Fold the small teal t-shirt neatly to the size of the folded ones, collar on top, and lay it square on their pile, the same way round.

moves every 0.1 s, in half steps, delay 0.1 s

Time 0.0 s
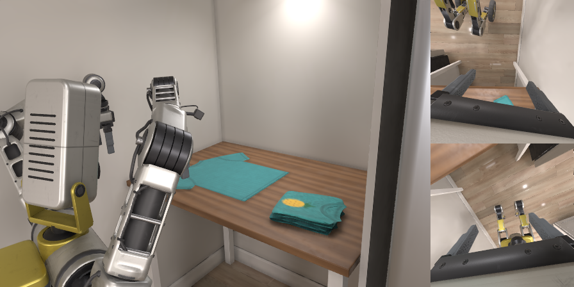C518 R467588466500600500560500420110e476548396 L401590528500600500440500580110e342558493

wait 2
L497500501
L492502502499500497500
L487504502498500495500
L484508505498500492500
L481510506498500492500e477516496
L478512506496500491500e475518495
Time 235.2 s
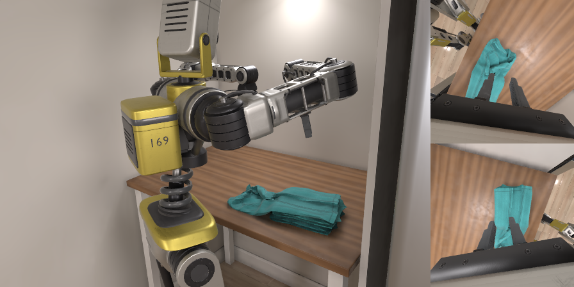C518 R570588532520598494479499402029e571533463 L521593552500600500531500595034e469538601

L501500498
R504500497
hold
hold
L500500500
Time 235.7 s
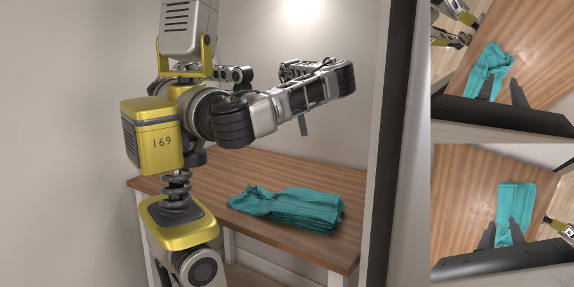C518 R570588532520598495480499402029e571533464 L520593552500600500530500595034e467538601

hold
hold
hold
R487504491497492501503 L504508509500512500503
R473510483495482502500 L506516517500524500500
R468512480494480503500 L507518520498530499500
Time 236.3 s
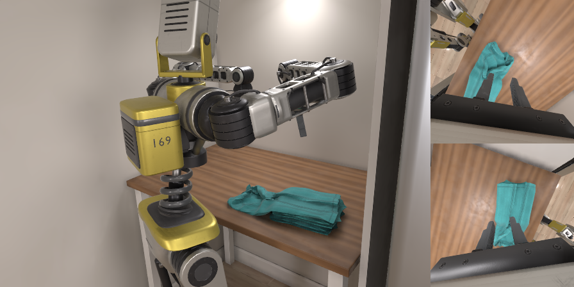C518 R567589530520598494486497401032e572533463 L521594553500600500539500592037e467539601

R467514482494480503500 L508518518497530501500
R466514483494480503500 L508518518500530500500
R468514484494480503500 L508520518500530500500
R467516486492480502503 L508518518498528499500
R464516487492480502500 L507518516498528499503
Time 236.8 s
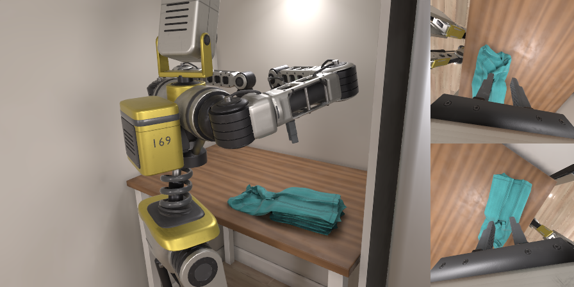C518 R557593525519598491507490401035e572534463 L524600559500600498565501576037e465542601

R463516489494480503500 L506520515500528500500
R463518489494478503500 L507520513500530500500
R462520490497476505500 L507518513500530500500
R458520493501476507500 L505518512497528501500
R456522496501476507503 L506520510498528499500
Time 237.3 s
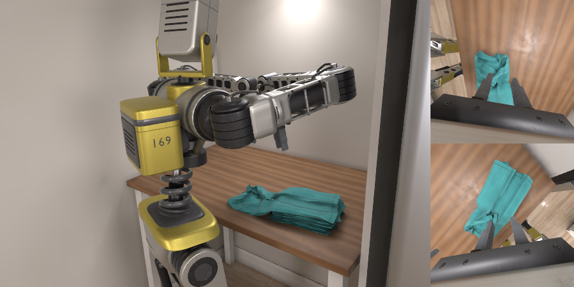C518 R547598523517598492526488404035e572537464 L525605562499600497582502558040e464545602

R454524497501474507504 L505522507500530500503
R451526498502474508500 L503520506500530500500e505500498
R453526499503474506500 L503520504498528499500
R453526502502474505500 L502520501498526499500
R454526504501474507500 L501522503500526500500
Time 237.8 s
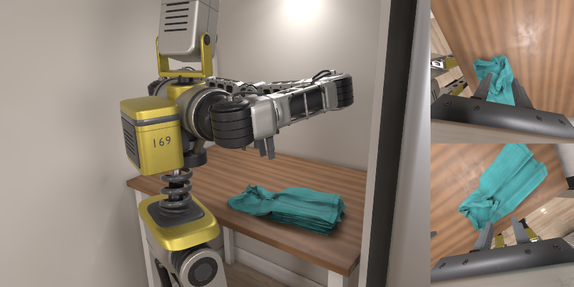C518 R535605522512599497550491414039e571542467 L526610563499600497594503534043e465546601

R458528506502474508503 L501520503500526500500
R463528509502476508500 L502520501500526500500
R465526513502480505500 L502522501501526498500
R469526515503484504500 L502522501499524497503
R469528515503486504500 L500522500498524499500
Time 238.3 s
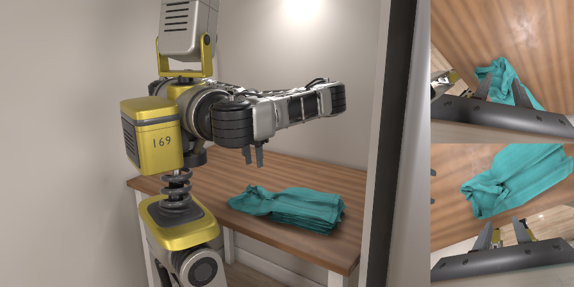C518 R524612525507600500567496426042e568547472 L526616564499600497599502510046e466549601

R471528516503486504500 L502522501500526500500
R471528516503486504503 L502522501500526500500
R472528517504486502500 L502522501498526499500
R472528517504484502500 L502522501499524497500
R472528519503484504500 L500524500501524498500
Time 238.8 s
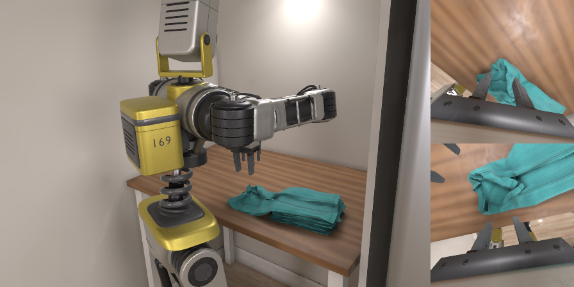C518 R516620530504600504577500437045e564552477 L527623564499600497599501484046e467551601

R472530517503486504500 L501524498500526500500
R472530517503486504500 L503524499500526500503
R474530518503486504500 L503524499498526499500e504502500
R473532520503486504503 L503524499498526499500
R475530520503486504500 L503522499501524498500
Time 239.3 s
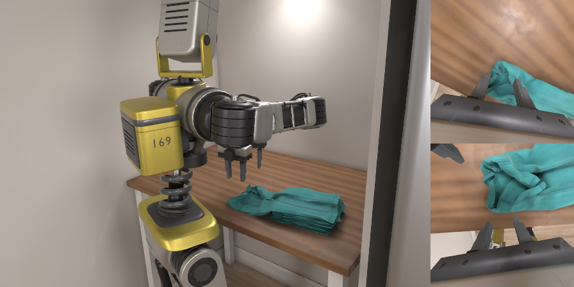C518 R508629535499600506585504448048e559558482 L527630564498600497592500460049e469553601

R476528519503486504500 L501522498501522498500
R485518510 L500514500500514500500
R495506504
hold
hold
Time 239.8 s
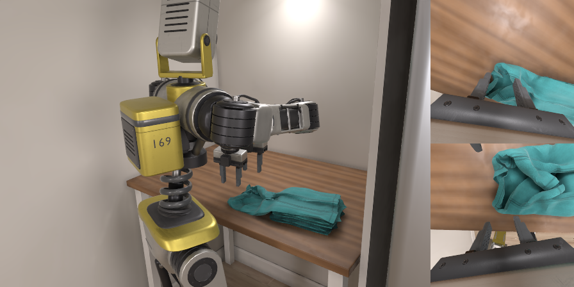C518 R506632537498600507587505452048e556560484 L527632564498600497588500453049e470554600

L500500500
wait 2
L501510489497502496490
L502518480493504492480
L501520478491506491500
L503520479491506491491
L503522481493506492500
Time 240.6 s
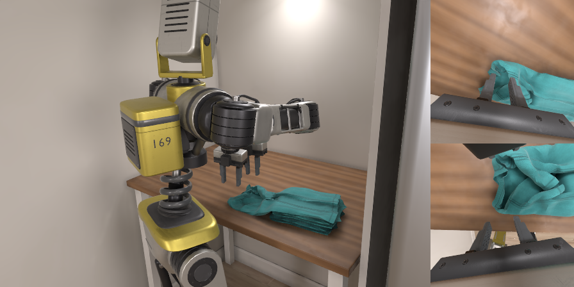C518 R506632537498600507587505452048e557560483 L528635560504600492586493450020e468556600

L502522483493504492490
L501522485491504491500
L502522488491506491490
L500522491493506492500
L501522494494504490500
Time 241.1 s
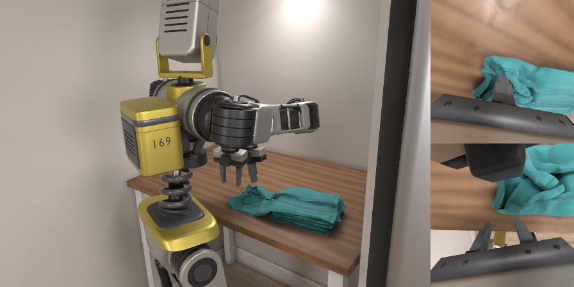C518 R506632537498600507587505452048e557560483 L529642555511598485583482447000e466560600

L500524496494502490500
L500528496493500492500
L501530498495500493500
L500528500496500491500
L497522501496500491500
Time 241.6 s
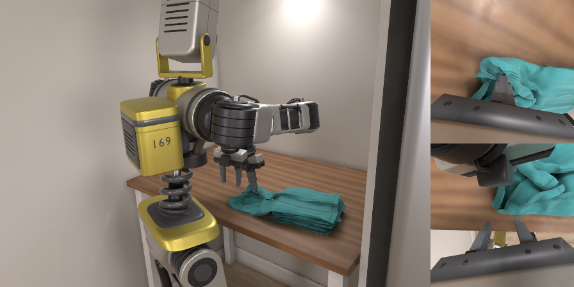C518 R506632537498600507587505452048e557560483 L529649554519596480580473446000e464563600

L497516501495500493500
L498510504498500495500
L494504506499502497500
L488502509499502497500
L486502513499502497500
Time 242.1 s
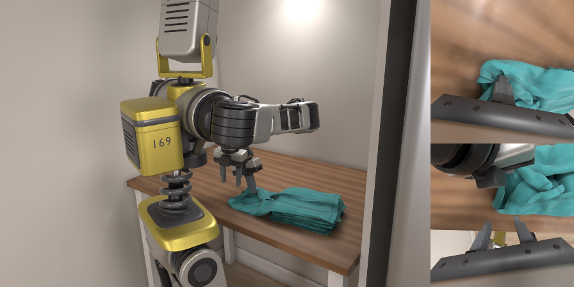C518 R506632537498600507587505452048e557560483 L527652556524594477578467447000e460564600

L482502515499502497500
L481500517499502497500
L482500515499502497500
L485500515499502497500
L485502515501502498500
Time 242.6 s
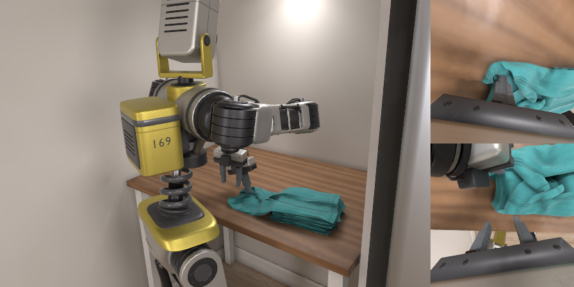C518 R506632537498600507587505452048e557560483 L523652560526594476576465445000e453562601

L486502513501502498500e490488501
L484500512501502498500e488488500
L485500515503502499500
L484502512502504501500
L484502512
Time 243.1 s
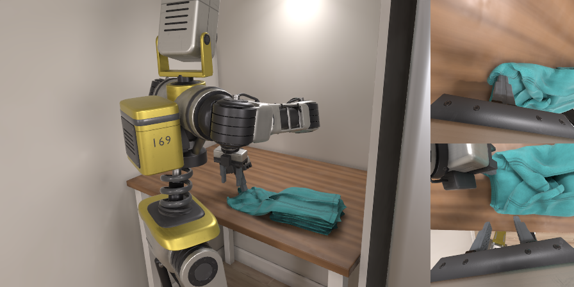C518 R506632537498600507587505452048e556560483 L519652563526594477574465443000e450560601

L484502512501502498500
L484502512
L484502512503502499500
L485500510
L490500506
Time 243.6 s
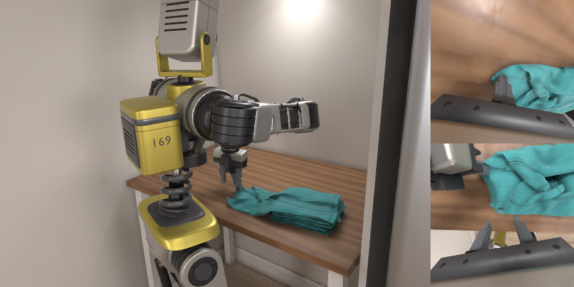C518 R506632537498600507587505452048e556560483 L515653566527594477573465441000e445559600

hold
L502500501500502500500
L502500501
hold
R500502500 L500500500500498500510
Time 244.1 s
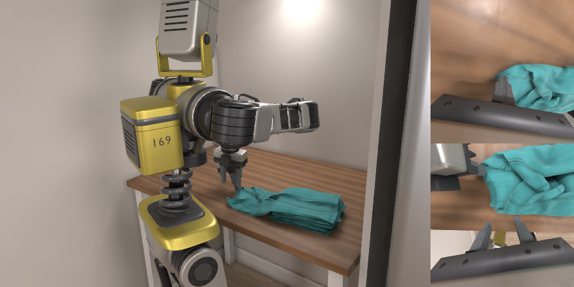C518 R506632537498600507587505452048e556560483 L514653567526594477573465441000e445559600

R499514502 L502496501
R495528504501500498503 L506490501501496503508
R494532506499500497500 L508488502500496504500
R497530505 L507490499500496504508
R498530504 L509494500501496503500
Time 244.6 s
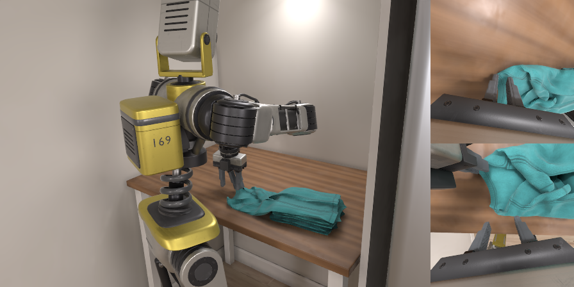C518 R505638538499600506587504452051e554563485 L515651567525594478575467443026e446558601

R495528504499500497500 L509494500501496503510
R497526505 L508494502503494506500
R498524504500500500504 L508496502506494510509
R499524502500500500500e493518501 L511496501505494512500
R499522502499500497500e492522498 L511498501505494512510
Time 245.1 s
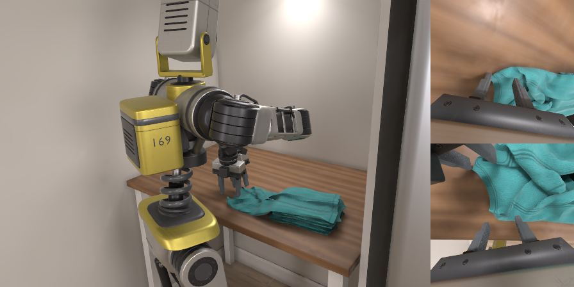C518 R505645539500600506587503452055e551567486 L517650567520596482579473446045e450559601

R498518504e490526497 L509498500508494511500
R498516504498500499500e490526497 L506500501508494511500
R499516502e490524497 L504504500506494510500
R500516500498500499500e492520498 L503508499506494510500
R500514500498500499500e494512499 L501512498509494509500
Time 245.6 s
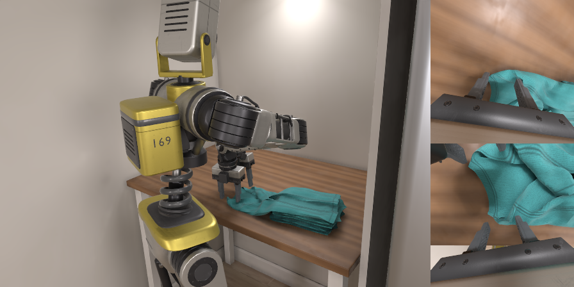C518 R504650540501600504588501452055e548574485 L519650568511599488585484449055e457560601

R500514500e493510501 L501514498509496509500
R502512501498500499500 L498514499
R500512500 L498512499503498504500
R500512500 L500510500501498503500
R500510500e497518494 L503510499501498503500
